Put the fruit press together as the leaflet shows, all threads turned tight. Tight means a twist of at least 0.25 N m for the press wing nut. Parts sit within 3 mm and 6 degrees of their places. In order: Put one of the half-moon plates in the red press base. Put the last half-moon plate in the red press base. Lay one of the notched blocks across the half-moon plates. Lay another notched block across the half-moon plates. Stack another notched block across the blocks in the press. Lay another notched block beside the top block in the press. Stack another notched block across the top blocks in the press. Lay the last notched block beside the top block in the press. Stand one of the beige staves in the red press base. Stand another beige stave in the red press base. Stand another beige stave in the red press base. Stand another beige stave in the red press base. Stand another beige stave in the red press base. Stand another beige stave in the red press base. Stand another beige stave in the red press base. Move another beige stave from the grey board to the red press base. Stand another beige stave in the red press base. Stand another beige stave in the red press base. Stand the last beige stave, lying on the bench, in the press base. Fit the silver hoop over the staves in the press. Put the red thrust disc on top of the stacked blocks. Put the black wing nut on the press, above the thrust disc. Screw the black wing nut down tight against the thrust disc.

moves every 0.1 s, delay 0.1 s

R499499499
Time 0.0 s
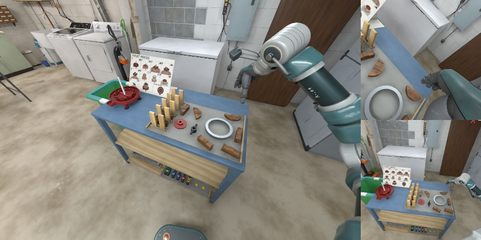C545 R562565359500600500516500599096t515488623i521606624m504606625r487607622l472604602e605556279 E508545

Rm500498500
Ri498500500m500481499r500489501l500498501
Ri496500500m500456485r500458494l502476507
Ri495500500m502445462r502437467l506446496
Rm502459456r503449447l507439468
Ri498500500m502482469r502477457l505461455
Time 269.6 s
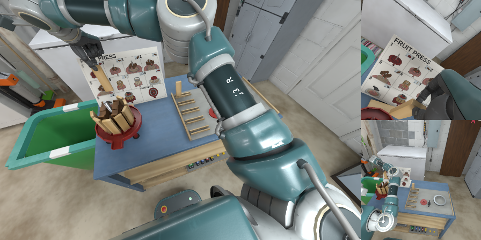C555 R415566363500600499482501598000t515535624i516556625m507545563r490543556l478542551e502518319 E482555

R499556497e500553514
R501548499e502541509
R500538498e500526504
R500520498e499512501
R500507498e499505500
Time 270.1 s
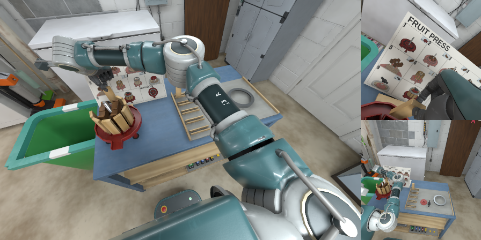C555 R414590362500600500482500598000t515535624i516556625m507545563r490543556l478542551e501539324 E482555

Re499503500
R500499499
hold
hold
hold
R501500499
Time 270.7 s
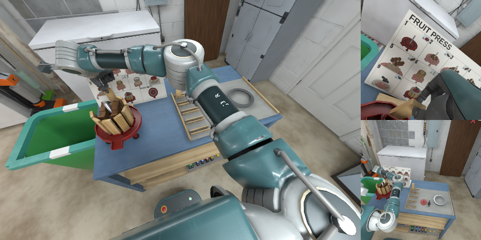C555 R414591363500600500482500598000t515535624i516556625m507545563r490543556l478542551e501541325 E482555

hold
R501500499
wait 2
R501504492502502499500
R502509486504504499500
R502512487503504499500e498514500
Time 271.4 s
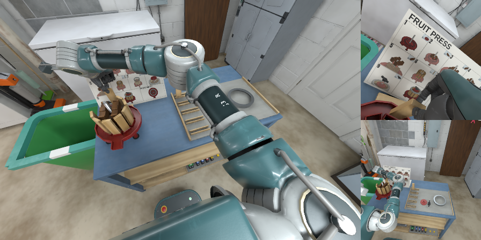C555 R414591362500600500483500598000t515535624i516556625m507545563r490543556l478542551e502541325 E482555

R501513493
R500515498
R500515499
R500509499
hold
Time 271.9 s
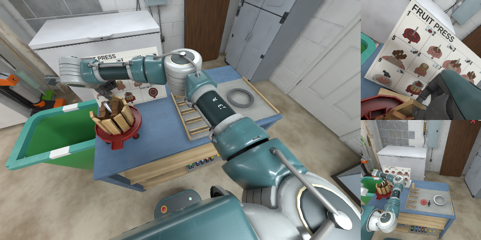C555 R415599359501600503486497599000t515535624i516556625m507545563r490543556l478542551e501547325 E482555

hold
Rt503519493i503482492
Rt501507498i501494498
R500499499t500499500i500501500
R501497499t500498500i500501500
R501486500t500498500i500501500
R505475502t500501500i500499500
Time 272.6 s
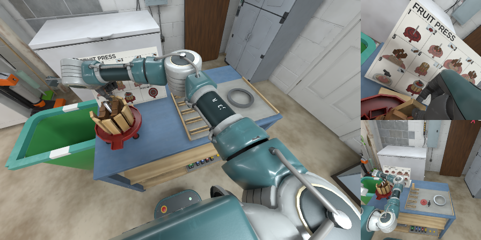C555 R415599359501600503486497599004t515533624i516558626m507545563r490543556l478542551e501547325 E482555

R524479511500498500500t500498500i499502500
R545493522500497500500t500492500i499509500m500500502r500499502l500500502
R560503531499497500500t500493500m500499507r500498506l501498505e560501518
R564506533499497500500m500499505r500499504l501497505e563502514
R564506532499496500500m500498505l501498505e564504509
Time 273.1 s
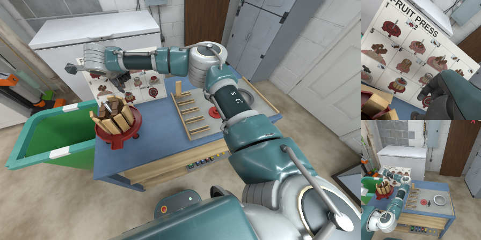C555 R433593369501600503482497598013t514527624i515566626m507544567r490541560l478541554e517544330 E482555

R564507531499496500500m500498504r500498504l500500503e561508505
R563506532499496500500l500500502e559505500
R563506532499497500500m500500502l500500502
R563508532499497500500m499501502r500500502
R563506532499497500500
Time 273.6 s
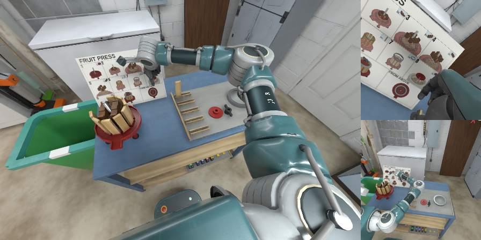C555 R466596385501600501476499597014t514526624i515568626m507542572r490539564l478539559e548546332 E482555

R562506531499496500500r500501501e543505490
R558506529m500501501r500501501e536504489
R544509522500498501500m500501501e526504491
R529512514500498500500
R513507506
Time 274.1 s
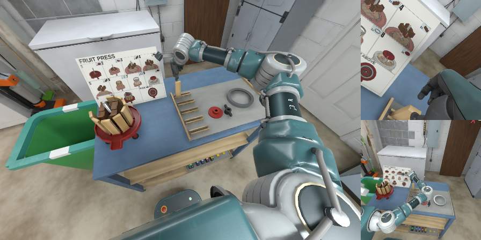C555 R494601400499600500471500596014t514526624i515568626m506543574r490540566l478539559e567549327 E482555

R504503501
hold
hold
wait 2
R498499499
hold
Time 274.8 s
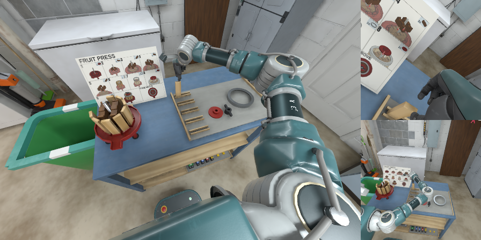C555 R496602401500600500470500595014t514526624i515568626m506543574r490540566l478539559e569550326 E482555

R498499498
hold
hold
hold
R500507498
R500514498
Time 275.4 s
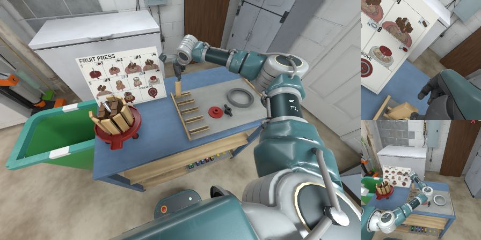C555 R496602401500600500470500595014t514526624i515568626m506543574r490540566l478539559e569550326 E482555

R500519498
R500517499
R500510498
R499503498
hold
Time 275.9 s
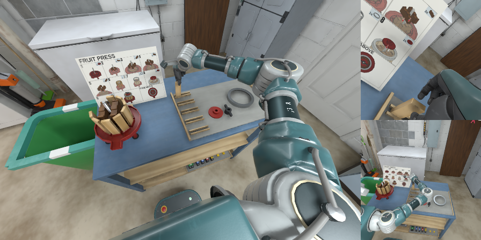C555 R496610400500600500470500595014t514526624i515568626m506543574r490540566l478539559e569553326 E482555

Rt500503500i500495499
Rt500505500i500493499
hold
R500499499t500504500i500496500
Rt500504500i500496500
Rt500504500
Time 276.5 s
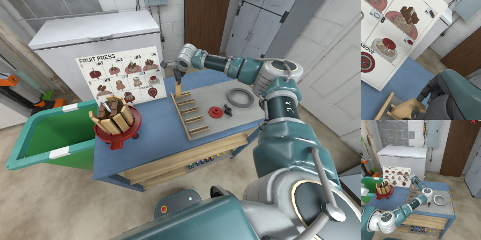C555 R496610401500600500470500595006t515531624i515561625m506543574r490540566l478539559e569553326 E482555

Rt500504500i500496500
Rt500502500
Rt501508497i501492497m500500499r500500499l501500499
Rt502518494i503483493m500500497r500500497l501500497
Rt503525490i504477489
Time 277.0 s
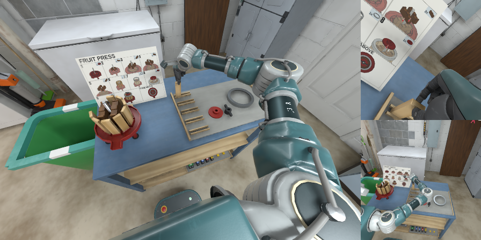C555 R496610401500600500470500595002t515534625i516558626m506543574r490540566l478539559e569553326 E482555

Rt503524490m500500497r500500497
Rt503524490i504477489m500500497r500500497l501500498
Ri502476489m500500497l501501498
Rm500500497r500500497l500501498
R499497498
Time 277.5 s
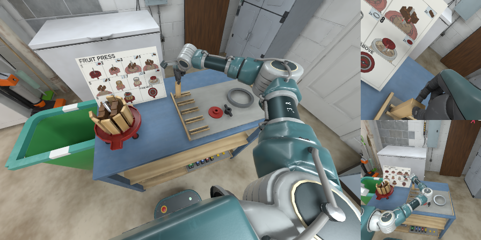C555 R496610401500600500470500595000t515536624i517557625m506544569r490540561l479540555e569553326 E482555

R499486498m500500497r500501497l500500498
R498472498
R490458493500497500500m500500497r500501498l500501498
R479451487500494500500e492479503
R462455478500488500500m500501498r500501498l500501498e486481505
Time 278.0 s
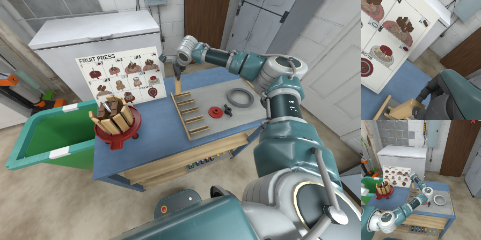C555 R495600400500600500469500595000t515536624i517557625m506544565r490541558l478541553e569550326 E482555

R449465470500484500500e479485507
R442472465499481500500e474489508
R441473465499481500500t504523490r499502499e470490508
R441473465500481500500e468490507
R442473465500481500500e465490506
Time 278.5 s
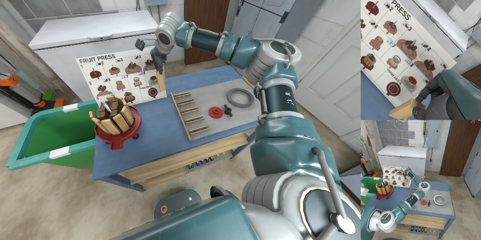C555 R471582386500600500444500583000t515536624i517557625m506545563r490542556l478542551e558542329 E482555

R442473465500480500500e461489505
R442473465500480500500e458489503
R441474465500481500500e454490501
R441474465500481501500e453489498
R441473465500481501500
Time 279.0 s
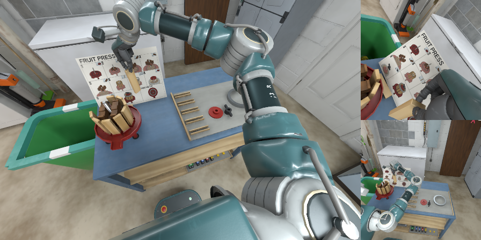C555 R441569369501600500420500559000t515536624i517557625m506545563r490543555l478542551e538536332 E482555

R442474464500481500500
R442475464500481500500
R442480465500481500500
R446497467500482501500e447495482
R453516471500484501500e459496482
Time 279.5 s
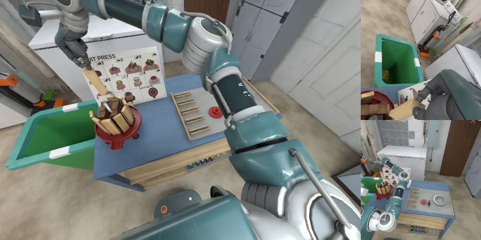C555 R411556352501600500404501529000t515536624i517557625m506545563r490543555l478542551e510531327 E482555

R469536481500490501500t505523491e476507491
R484549490500495501500e490520500
R496557496e502526506
R500556498e505527506
R502547499e504525505
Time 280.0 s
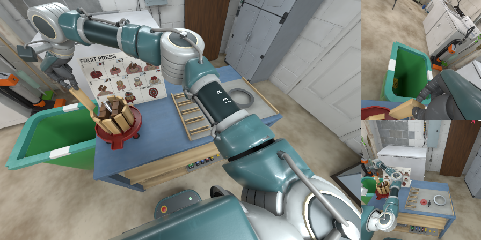C555 R396575344500600499401500512000t515536624i517557625m506545563r490543555l478542551e500536323 E482555

R501536499501500500500
R501520499
R500508498
hold
hold
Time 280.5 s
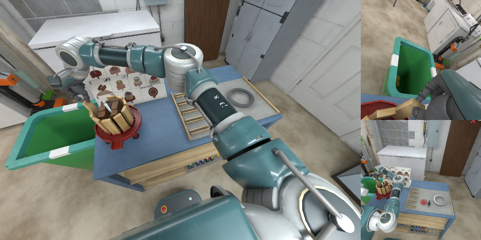C555 R397590344500600500401500513000t515536624i517557625m506545563r490543555l478542551e501543325 E482555

R507504499501504502500
R513508498501507503500
R513512498501506503500
R506513498
R501516498
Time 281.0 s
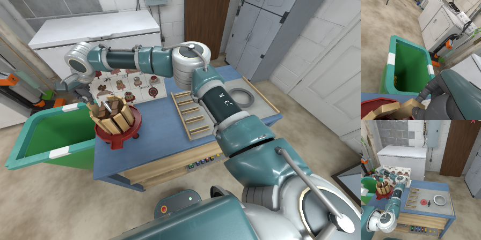C555 R400593344497600501402496519000t515536624i517557625m506545563r490543555l478542551e506543327 E482555

R499516499
R500510499
hold
hold
hold
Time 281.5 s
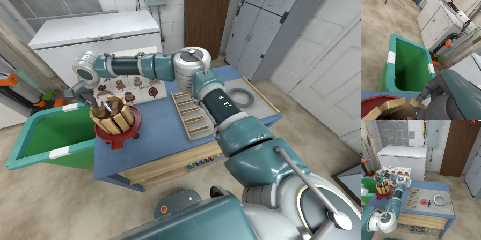C555 R400598344496600502402496520000t515536624i517557625m506545563r490543555l478542551e507546328 E482555

R500501499t504518493i502482492
R500500499t501506498i500494498
R500499499t500499500i501500500
R500497498t500499500i501501500
R500484498t501499500i501502500
R500470498t501498500i500502500
R500461499t501497500i500503500e500479498
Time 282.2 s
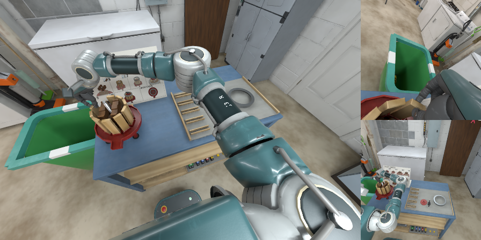C555 R400596344497600501402496519003t515534624i517559625m506545563r490543555l478542551e507545327 E482555

R500464499t500497500i499503500m500500502r500499502l500499501
R500477499m500499505r501496504l501497503
R500492498m500499504r500499505l501498505
Ri499501500m500499507r500499503
Rr500501505l500500502
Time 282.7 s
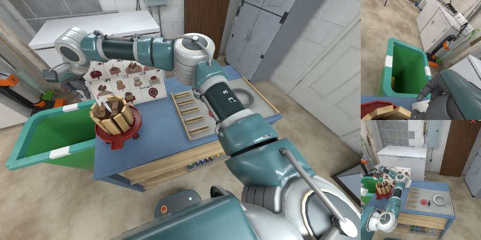C555 R400583344496600502402496519008t515530624i516563625m506544567r490540559l479539554e507539327 E482555

Rm500500505l500501503
Ri500501500
Rt517508500i499515501m500498507r500500502l500500502
Rt539524491i500540497m498513535r499500519l501498507
Rt548541476i503561485m496558552r496526550l497507531
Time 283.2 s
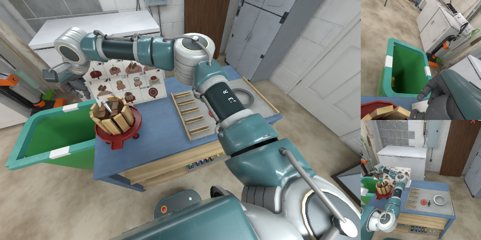C555 R400583344496600502402496519008t519531624i515567626m506543575r490541564l478540558e507538327 E482555

Rt533553461i510561473m497602526r492577548l488543545
Rt505552457i509536479m500596492r494597516l477577523
Rt489535471i508515488m502555475l483573496
Rt495512488l490538485
Rt498499502i502497503m500492506r500504497l498509493
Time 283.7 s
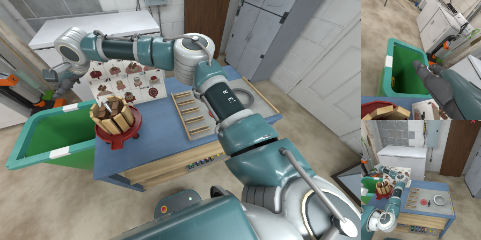C555 R400583344496600501402496519030t564599576i524639602m504649607r483632609l459608597e507539327 E482555

Rt496490512i503491508m500447524r501469515l501490507
Rt485485517i502479516m501400501r505417505l511451514
Rt476482515i502475516m501404452r507405463l520423487
Rt478487508m500444442r505438438l517436460
Rt486492504i500490505r502482451l513471453
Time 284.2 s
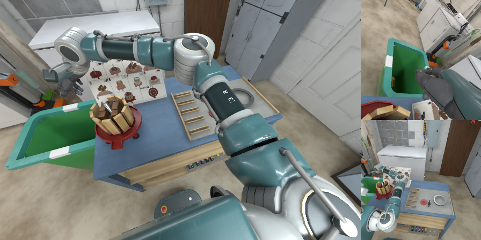C555 R400583344497600502402496519000t547586592i529620617m505552606r488556608l465566603e507539327 E482555

Rt495497500l505497474
Rt499498500i500499500m500501494r500500496l501500491
R502500500l500500498
R508500507501500501500r500500499l500500499
R517503516502500501500t499499500
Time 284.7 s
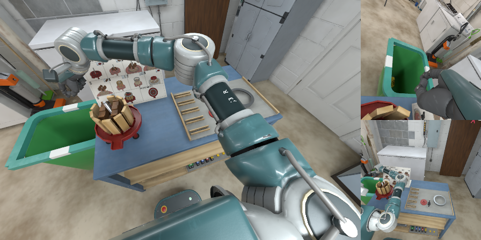C555 R400583344496600502402496519000t533579594i529610621m505540565r490537559l478537555e507539327 E482555

R530513527504499502500
R539524535506499503500
R544530540506499504500e543521511
R544531540506499504500e541521508
R543532539506499503500e537522505
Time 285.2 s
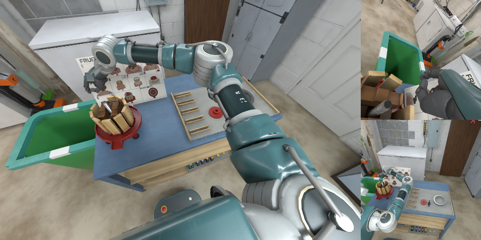C555 R415591359492599509402491518000t533578594i529610621m505540564r490538559l478537555e523545332 E482555

R540535537506500503500
R534540532506500503500
R527545525505500502500
R517549515503500501500
R509547508501500501500e500526496
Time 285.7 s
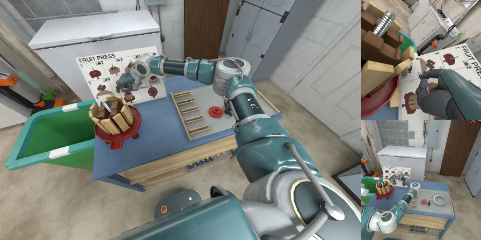C555 R434610377487597519403484516000t533578594i529610621m505540564r490538559l478537555e538557332 E482555

R503540502
R500533499
R499528498
R499523498
R500513498
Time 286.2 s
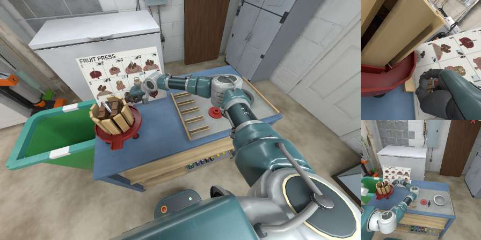C555 R437631379486597519403483516000t533578594i529610621m505540564r490538559l478537555e538569330 E482555

hold
R500499499
hold
R499501499
R498508499
